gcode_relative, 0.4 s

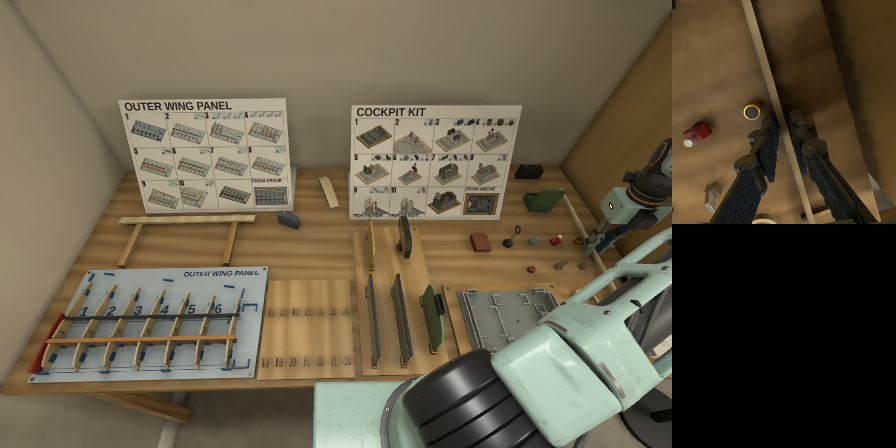R 441 -534 874, -2 -7 -100, -9 -99 7, 16. Base. Head -1 52. Camera -4 134 1535, 62 -1 -78, -1 -100 0

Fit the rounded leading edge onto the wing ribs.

G91 G1 X0.2 Y-0.3 Z-0.2 A0.0 B0.0 C0.0 S0.0
